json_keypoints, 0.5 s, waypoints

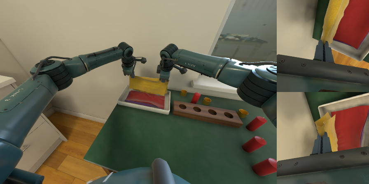R 658 -39 159, 43 -3 -90, -90 8 -43, 2. L 682 162 154, 44 -4 -90, -90 7 -44, 2. Base. Camera 114 16 482, 77 15 -62, 19 -98 0
{"right": {"points": [605.6, -35.2, 266.7, 667.7, -39.5, 163.4, 647.8, -37.6, 153.8]}, "left": {"points": [629.4, 167.2, 261.4, 671.9, 162.6, 148.7, 691.9, 161.1, 158.5]}, "base": [0.0, 0.0, 0.000]}

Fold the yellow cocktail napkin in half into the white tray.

{"right": {"points": [628.9, -36.4, 266.5, 692.2, -40.9, 163.8, 669.4, -38.8, 152.8]}, "left": {"points": [651.8, 165.5, 258.3, 692.9, 161.2, 144.9, 715.7, 159.4, 156.1]}, "base": [-0.1, -0.1, 0.000]}
